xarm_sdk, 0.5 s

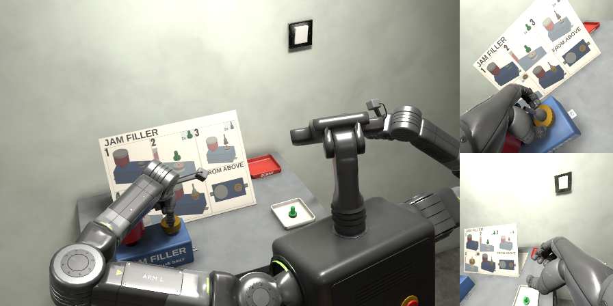R 413 -216 250, 34 69 -64, 94 -30 17, 32, tips 15 23 124, 21 70 125, 4 71 125, -12 71 122, -28 73 109. L 495 231 136, 1 0 -100, -98 22 -1, 44, tips 14 -18 125, 24 -76 125, 6 -77 126, -10 -41 66, -21 -39 59. Base. Camera -510 521 955, 77 -37 -53, -47 -88 -7
right.set_servo_cartesian([413.3, -216.1, 250.2, 165.5, -48.9, 83.1])
right.set_gripper_position(285)
right.move_thumb(15.0, 23.2, 124.5)
right.move_index(21.0, 70.3, 125.4)
right.move_middle(4.0, 70.5, 124.9)
right.move_ring(-12.4, 70.9, 121.7)
right.move_little(-27.6, 72.8, 109.3)
left.set_servo_cartesian([495.1, 231.3, 135.7, -179.6, 0.3, -102.5])
left.set_gripper_position(388)
left.move_thumb(14.4, -17.6, 124.7)
left.move_index(23.9, -76.3, 125.5)
left.move_middle(6.1, -76.6, 125.5)
left.move_ring(-10.0, -40.6, 66.0)
left.move_little(-21.2, -39.3, 59.2)
base.move(0.0, 0.0, 0.0)

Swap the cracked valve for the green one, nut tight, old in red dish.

right.set_servo_cartesian([413.3, -216.1, 250.1, 165.4, -48.9, 83.2])
right.set_gripper_position(287)
right.move_thumb(15.1, 23.2, 124.5)
right.move_middle(4.1, 71.0, 125.2)
right.move_ring(-12.5, 70.8, 121.8)
right.move_little(-27.5, 72.6, 109.3)
left.set_servo_cartesian([494.6, 230.6, 133.5, -179.6, 0.2, -102.3])
left.set_gripper_position(389)
left.move_thumb(14.5, -17.4, 124.7)
left.move_middle(6.0, -76.7, 125.5)
left.move_ring(-10.0, -40.6, 66.2)
left.move_little(-20.9, -39.3, 59.2)
base.move(0.1, 0.1, 0.0)
